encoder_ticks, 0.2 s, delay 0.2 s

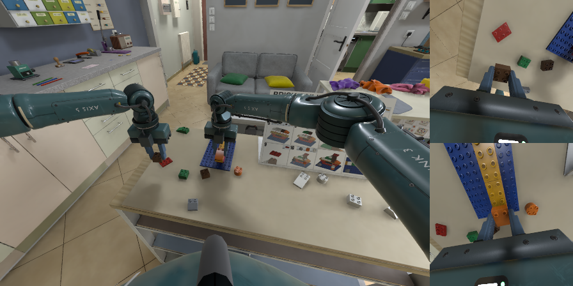R joints 93 6 -106 59 -79 78 -115, 557 -21 85, -1 1 -100, -23 -97 -1, 30. L joints 98 41 -103 93 -84 82 49, 495 197 125, 0 0 -100, -4 -100 0, 30. Torso joints 346. Base. Head 0 40. Camera 114 0 503, 76 0 -64, 0 -100 0
3104,2115,845,2720,1150,2938,741,30,3168,2514,874,3112,1095,2982,2603,30,346,0,0,2048,2048,2505

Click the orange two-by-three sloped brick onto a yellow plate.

3092,2110,841,2710,1145,2930,736,0,3167,2512,874,3108,1096,2982,2601,1,346,0,0,2048,2047,2505
